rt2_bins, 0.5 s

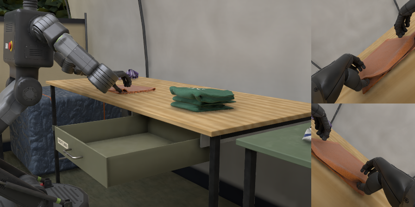R 461 -84 811, 53 14 -84, 81 21 54, 35, tips 15 23 124, 21 73 126, 4 72 125, -13 71 122, -28 71 110. L 454 129 811, 53 -13 -84, -82 18 -54, 34, tips 15 -23 124, 21 -72 125, 4 -71 125, -13 -68 122, -28 -72 110. Base. Camera -423 -1745 1062, 54 82 -18, 83 -55 0

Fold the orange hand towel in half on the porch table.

0 121 127 133 128 128 130 159 128 129 128 128 126 128 128 128 128 128 128 128 128 129 128 121 129 133 128 129 126 160 128 127 128 128 129 128 128 129 128 128 126 128 128 127 128 128 128 128
